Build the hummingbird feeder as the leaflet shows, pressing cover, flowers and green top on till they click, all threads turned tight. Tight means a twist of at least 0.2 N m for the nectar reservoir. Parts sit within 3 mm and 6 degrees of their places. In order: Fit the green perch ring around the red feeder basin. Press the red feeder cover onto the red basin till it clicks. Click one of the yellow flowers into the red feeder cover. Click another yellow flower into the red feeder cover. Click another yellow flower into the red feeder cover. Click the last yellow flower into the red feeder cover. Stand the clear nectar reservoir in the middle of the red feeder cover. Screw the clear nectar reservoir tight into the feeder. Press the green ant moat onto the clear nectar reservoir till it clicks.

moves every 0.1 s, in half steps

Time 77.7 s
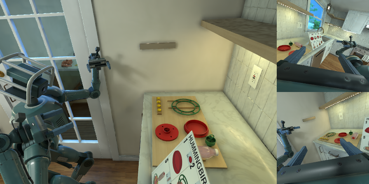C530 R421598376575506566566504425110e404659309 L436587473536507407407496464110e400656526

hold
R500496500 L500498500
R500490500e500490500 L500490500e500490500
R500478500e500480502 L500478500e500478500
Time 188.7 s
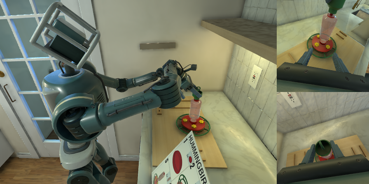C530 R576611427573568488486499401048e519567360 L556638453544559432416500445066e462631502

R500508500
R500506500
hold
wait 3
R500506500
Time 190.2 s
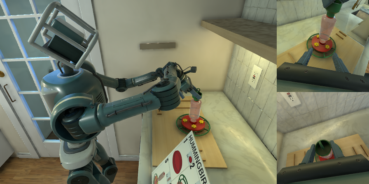C530 R576613427573568490485500401049e519570360 L555638453544559432416500445066e462630502

R502556499
R501540498495500509500e500504506
R501520498495500505500
R501504498495500503500
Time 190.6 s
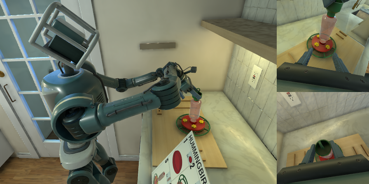C530 R576613427573568490486500401048e519568360 L556638453544559432416500445066e462631502

R501490498496500501500
R501486498496500499500
R500486500
hold
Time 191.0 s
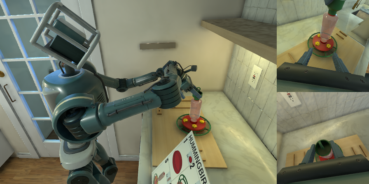C530 R576611427572568488485499401048e519567360 L556638453544559432416500445066e462631502

hold
hold
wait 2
R498506499
R498512499
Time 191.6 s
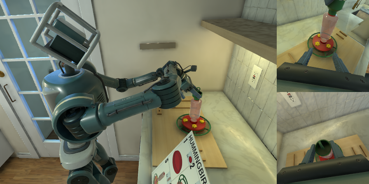C530 R576612427573568489486499401048e519567360 L556638453544559432416500445066e462630502

R500510500
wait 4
R499502502
hold
hold
R499502502500500500518
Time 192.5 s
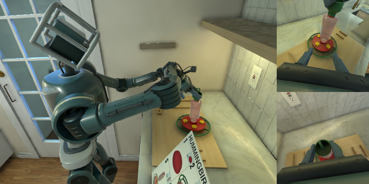C530 R576613427573568488485499401048e519568361 L556638453544559432416500445066e462630502

hold
hold
hold
R498500499
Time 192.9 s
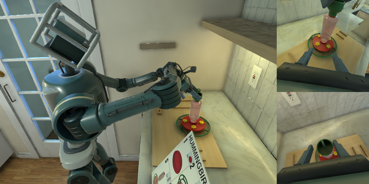C530 R575613427573568488486499401066e519568361 L556638453544559432416500445066e462630502

R487498501
R474496503
R455494506
R438494508
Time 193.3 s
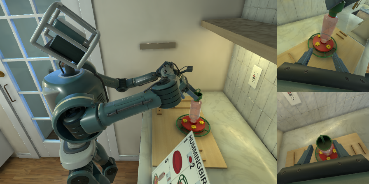C530 R570612428573568489486499401066e519567360 L556638453544559432416500445066e462630502

R425494508
R421494509
R433494509e494486513
R452498508e495486511
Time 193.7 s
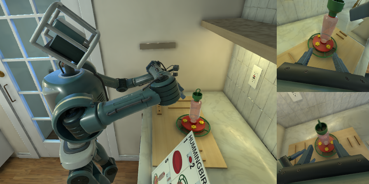C530 R554611430573567489486499401066e518564362 L556638453544559432416500445066e462630502

R476500504
hold
hold
hold
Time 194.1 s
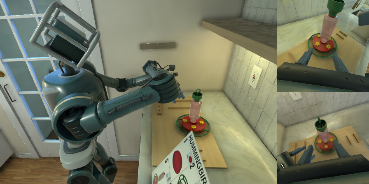C530 R551611431573568489485499401066e517563363 L556638453544559432416500445066e462630502

hold
hold
hold
hold
